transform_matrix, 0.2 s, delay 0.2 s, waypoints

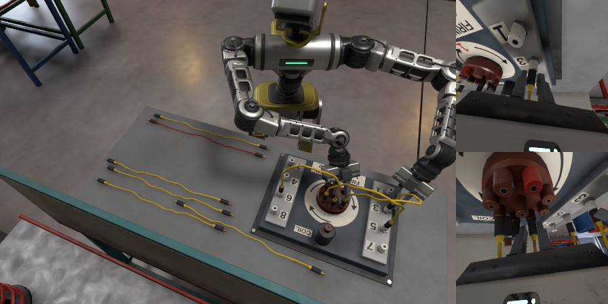R 506 161 133, 62 19 -76, -28 96 1, 21. L 508 327 117, 36 -42 -83, 75 66 0, 21. Base. Camera 985 -141 1033, -59 -9 -80, -7 100 -5
right matrix: -0.732 -0.279 0.622 0.506 -0.205 0.960 0.189 0.161 -0.650 0.011 -0.760 0.133; gripper: 0.021
left matrix: -0.550 0.752 0.362 0.508 0.627 0.659 -0.416 0.327 -0.552 -0.002 -0.834 0.117; gripper: 0.021
base: 0.000 0.000 0.000

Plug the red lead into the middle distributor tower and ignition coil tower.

right matrix: -0.731 -0.278 0.623 0.456 -0.205 0.960 0.189 0.141 -0.650 0.010 -0.760 0.186
left matrix: -0.543 0.757 0.363 0.489 0.634 0.653 -0.414 0.343 -0.551 0.005 -0.835 0.157
